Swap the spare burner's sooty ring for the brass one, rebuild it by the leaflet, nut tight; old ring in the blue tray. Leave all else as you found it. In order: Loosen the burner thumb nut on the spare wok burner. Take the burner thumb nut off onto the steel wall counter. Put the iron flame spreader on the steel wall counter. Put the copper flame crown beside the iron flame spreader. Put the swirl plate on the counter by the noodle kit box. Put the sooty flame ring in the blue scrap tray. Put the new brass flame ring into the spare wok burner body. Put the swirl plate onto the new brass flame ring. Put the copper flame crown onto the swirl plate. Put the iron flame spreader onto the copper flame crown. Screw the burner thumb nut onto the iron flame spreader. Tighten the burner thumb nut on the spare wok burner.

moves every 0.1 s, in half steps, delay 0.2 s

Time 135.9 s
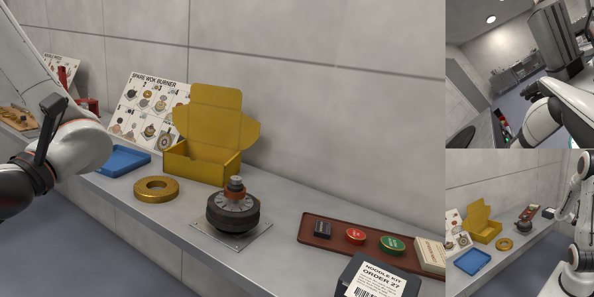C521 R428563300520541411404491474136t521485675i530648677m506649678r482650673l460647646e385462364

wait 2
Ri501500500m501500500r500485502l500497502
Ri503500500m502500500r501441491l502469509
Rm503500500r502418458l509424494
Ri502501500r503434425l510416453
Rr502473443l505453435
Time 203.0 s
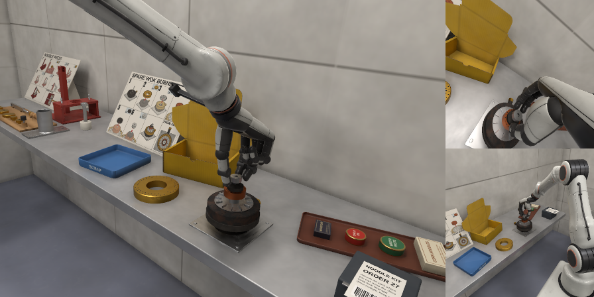C521 R513584427499600501571500570037t521537677i533595678m509595678r486556591l470556584e405472375

R497498501498532499500
R497496501498532499500
R497498501498532499500
R496498502499530497500
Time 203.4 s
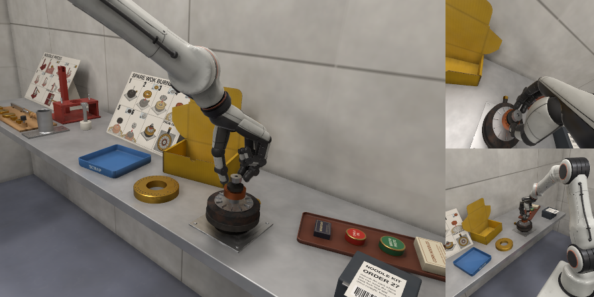C521 R512584427499600501587501550037t521537677i533595678m509595678r486557593l470556584e401470376

R497498501499530497500
R497496501498530499500
R497498501497530501500
R499498502498530499500
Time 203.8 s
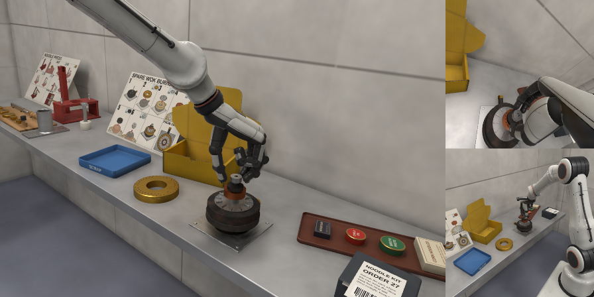C521 R512584427500600501596500528037t521537677i533595678m509595678r486557593l470556584e398469378

R499498502498534499500
R497498501497542501500
R498498499497550501500
R500498500498554499500
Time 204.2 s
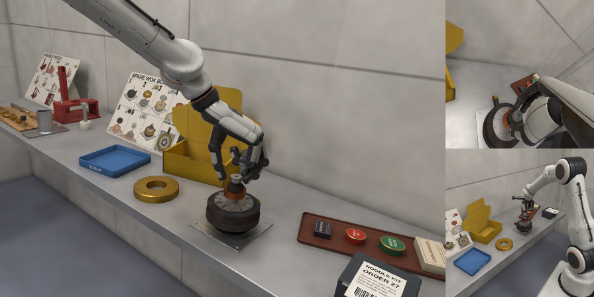C521 R512584428499600501600501499037t521537677i533595678m509595678r486557593l470556584e398469382

R500500500498564499500
R501500503498578499500
R501500503497580501500
R499500502497568501500
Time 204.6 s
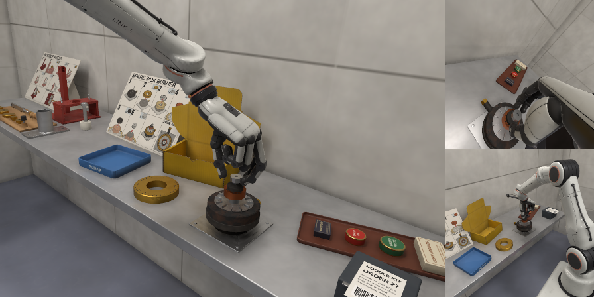C521 R512584428500600501591501458037t521537677i533595678m509595678r486557594l470556584e400472387

R497500501497546501500
R497500501499522502500
hold
hold
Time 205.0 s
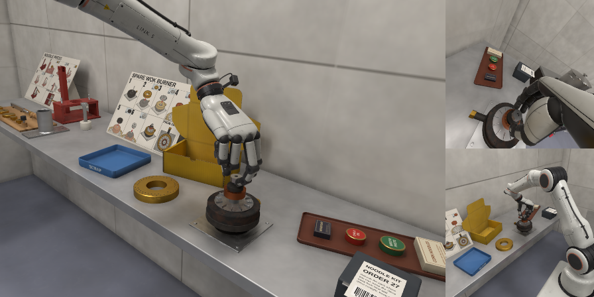C521 R513584428501600501565500424037t521537677i533595678m509595678r486557594l470556584e407480395

hold
hold
hold
R499498497
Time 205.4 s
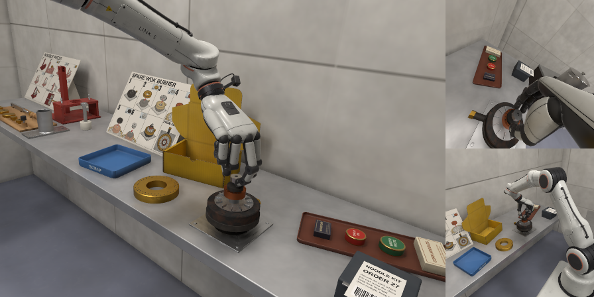C521 R512584428500600500564500423037t521537677i533595678m509595678r486557594l470556584e407481396

hold
hold
hold
Rt500506500i500495500m500495500
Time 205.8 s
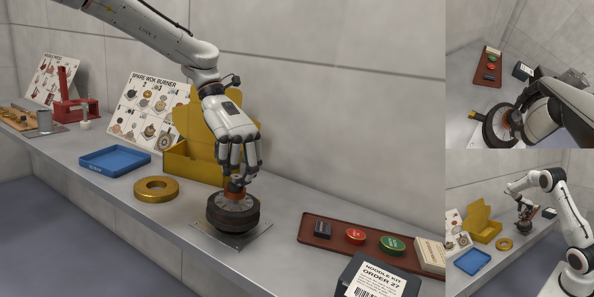C521 R513584428500600500564500423037t521537677i533595678m509595678r486557594l470556584e408481396

hold
Rt500506500i500495500m500495500
Rt500505500i500499500m500495500
R498498499t500505500m500501500
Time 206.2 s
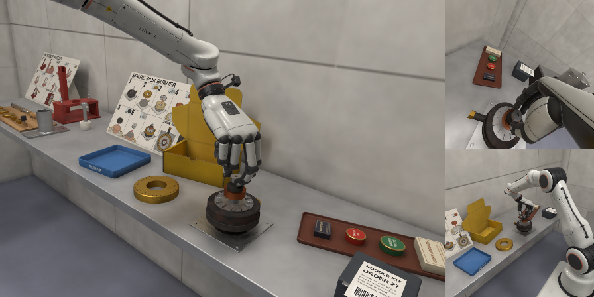C521 R513584428500600500564500423027t521543677i534591678m509591678r486557594l470556584e408481396

Rt500502500m500501500
Rt500507498i499495499m500495498r500500499l500500499
Rt501513496i499491498m499491497r500500496l500500496
Rt501513496l501501496
